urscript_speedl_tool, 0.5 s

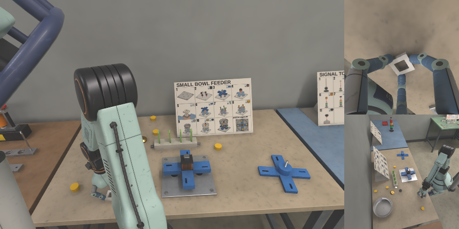R -283 704 514, -1 100 0, 88 1 47, 42, tips 0 -27 146, 22 13 145, -29 17 146. Base. Camera 718, -3 54 84, 100 5 0

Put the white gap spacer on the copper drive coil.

speedl(in_tool([0.001, 0.002, -0.119, 0.00, 0.00, 0.00]), a=5)
rq_move(207)
set_thumb([0.000, 0.000, 0.000])
set_index([0.000, 0.002, 0.002])
set_middle([0.002, -0.005, -0.001])
set_base([0.000, 0.000, 0.000])
